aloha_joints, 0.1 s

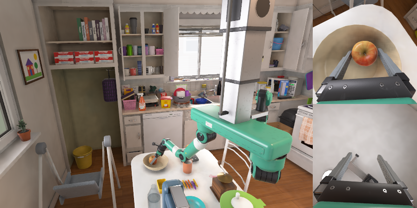R joints -40 65 95 -1 -11 1, 399 136 1551, 39 32 86, -64 77 0, 80. L joints 99 30 69 161 73 43, -155 703 779, -37 38 -85, 65 76 5, 80. Torso joints 233. Base. Camera -738 -620 1780, 41 86 -30, 90 -44 -2
[1.726, 0.517, 1.206, 2.813, 1.269, 0.749, 1.00, -0.700, 1.134, 1.664, -0.010, -0.183, 0.009, 1.00, 0.233, 0.000, 0.000, 0.000]

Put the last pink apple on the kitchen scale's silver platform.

[1.731, 0.521, 1.181, 2.814, 1.243, 0.752, 1.00, -0.700, 1.134, 1.664, -0.011, -0.183, 0.010, 1.00, 0.233, 0.000, 0.000, 0.000]
